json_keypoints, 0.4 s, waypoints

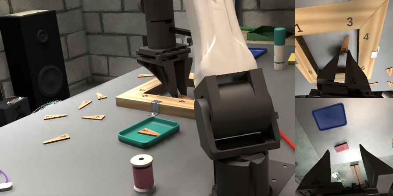R 399 -297 927, -4 1 -100, 2 100 1, 75. L 312 42 818, 0 1 -100, 31 95 0, 19. Camera -126 688 1079, 59 -74 -32, -80 -60 -10
{"right": {"points": [403.7, -299.0, 1046.9, 398.4, -344.8, 926.3, 400.0, -249.8, 927.6]}, "left": {"points": [312.0, 41.3, 938.3, 317.5, 60.4, 818.4, 305.6, 23.7, 818.2]}}

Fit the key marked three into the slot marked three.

{"right": {"points": [403.7, -298.9, 1046.9, 398.5, -344.7, 926.3, 400.0, -249.7, 927.6]}, "left": {"points": [310.1, 43.4, 937.8, 314.1, 57.9, 817.9, 305.2, 30.7, 817.7]}}
